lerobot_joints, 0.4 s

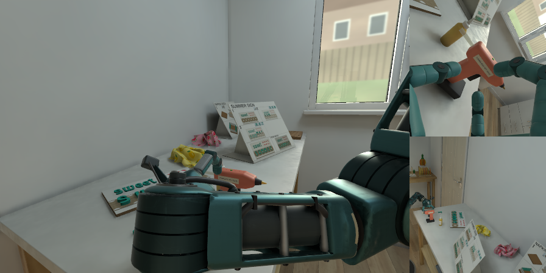R joints -62 24 77 -68 -98 159, 416 190 111, 31 -93 -17, -84 -36 41, 49, tips 0 -33 140, 28 16 139, -28 16 139. Torso joints 630. Base. Camera 153 463 287, 72 -67 -19, -68 -73 -3
{"j1.pos": -61.7, "j2.pos": 23.6, "j3.pos": 77.1, "j4.pos": -67.7, "j5.pos": -97.5, "j6.pos": 159.0, "grip.pos": 33, "thumb_x.pos": 0.0, "thumb_y.pos": -33.4, "thumb_z.pos": 140.1, "index_x.pos": 27.9, "index_y.pos": 16.1, "index_z.pos": 139.3, "middle_x.pos": -28.2, "middle_y.pos": 16.3, "middle_z.pos": 139.2, "t1.pos": 630.2, "forward.pos": 0.0, "left.pos": 0.0, "turn_left.pos": 0.0}

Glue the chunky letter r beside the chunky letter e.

{"j1.pos": -57.7, "j2.pos": 16.9, "j3.pos": 107.9, "j4.pos": -49.5, "j5.pos": -90.4, "j6.pos": 157.4, "grip.pos": 21, "thumb_x.pos": 0.0, "thumb_y.pos": -25.7, "thumb_z.pos": 136.8, "index_x.pos": 19.6, "index_y.pos": 11.2, "index_z.pos": 136.2, "middle_x.pos": -20.0, "middle_y.pos": 11.4, "middle_z.pos": 136.6, "t1.pos": 630.2, "forward.pos": 0.1, "left.pos": 0.0, "turn_left.pos": 0.0}
